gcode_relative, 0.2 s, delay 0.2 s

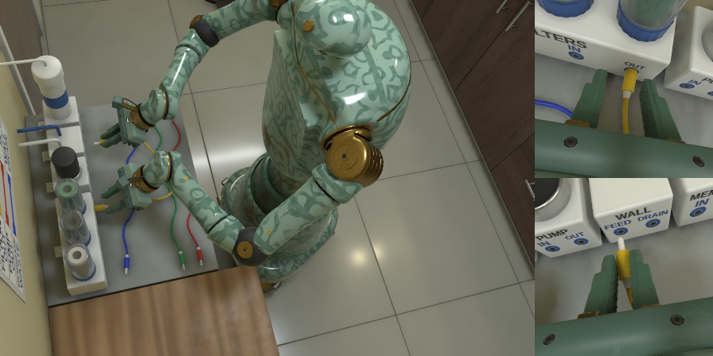R 574 -103 73, 75 -1 -67, -2 -100 -2, 14. L 597 81 74, 74 3 -68, 5 -100 1, 34. Base. Camera 565 698 1511, -25 -37 -89, -95 27 15

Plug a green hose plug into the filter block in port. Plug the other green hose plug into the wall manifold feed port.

T1 G91 G1 X2.5 Y17.4 Z3.4 A0.0 B0.0 C0.0 S0.0
T2 G91 G1 X-33.5 Y30.5 Z9.7 A0.1 B-0.4 C3.7 S56.1
